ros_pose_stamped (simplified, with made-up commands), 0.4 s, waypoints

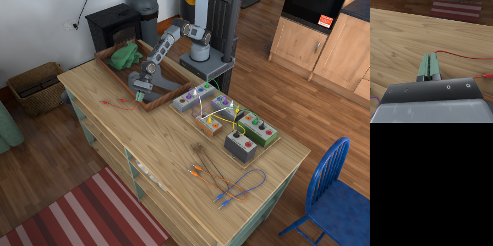R 750 188 145, 67 30 -68, 40 -92 -2, 2. Base. Camera 1317 1169 1171, -46 -48 -74, -73 68 1
pose: {position: {x: 0.7496, y: 0.1884, z: 0.1451}, orientation: {x: -0.899, y: -0.183, z: -0.388, w: 0.090}}
gripper: {position: 0.0025}
base: {forward: 0.0000, left: 0.0000, turn_left: 0.000}

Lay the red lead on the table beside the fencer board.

pose: {position: {x: 0.6726, y: 0.3317, z: 0.1404}, orientation: {x: -0.853, y: -0.336, z: -0.359, w: 0.175}}
gripper: {position: 0.0000}
